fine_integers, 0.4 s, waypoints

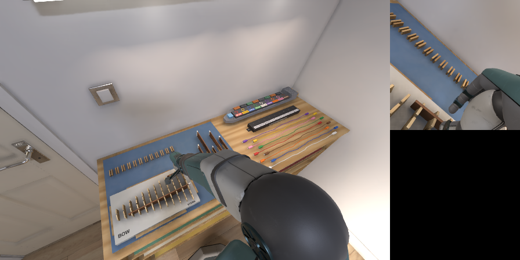R 132 553 900, -3 0 -100, 20 98 -1, 7, tips 15 31 124, 15 64 126, 6 44 71. Base. Head 52 49. Camera -11 235 1562, 41 52 -75, 78 -62 0
13210,55256,89966,-3201,-30903,29,735,1482,3148,12425,1501,6367,12590,627,4399,7077,0,0,0,8997,8487

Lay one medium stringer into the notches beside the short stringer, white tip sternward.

15865,55105,93508,-133,-32447,2128,519,1485,3269,12401,1486,6113,12469,626,4365,7303,-3,0,-1,8991,8490
